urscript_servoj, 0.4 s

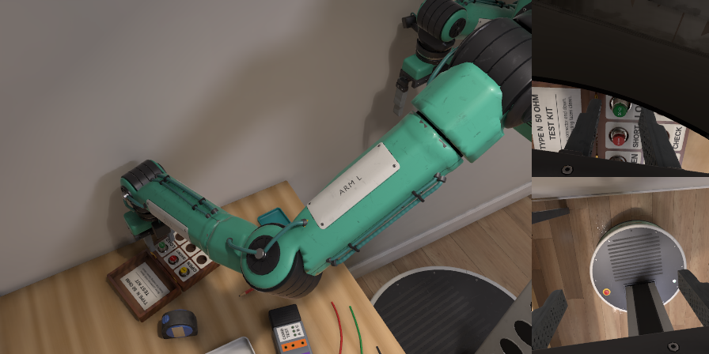R joints 41 9 -73 119 47 -115 92, 345 47 263, 0 0 -100, 0 -100 0, 110. L joints 6 52 -11 68 55 -74 -11, 464 654 57, 1 1 -100, 0 -100 -1, 38. Torso joints 843. Camera -214 807 1085, 53 -34 -78, -55 -84 -1
servoj([0.7172, 0.1619, -1.2667, 2.0706, 0.8239, -2.0133, 1.5991]) # right
rq_move(0) # right
servoj([0.1073, 0.9129, -0.1906, 1.1859, 0.9595, -1.2837, -0.1970]) # left
rq_move(168) # left
set_torso([0.843])

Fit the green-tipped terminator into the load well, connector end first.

servoj([-0.0290, 1.0225, -0.0925, 1.3720, 1.0391, -1.3480, -0.1229]) # left
rq_move(88) # left
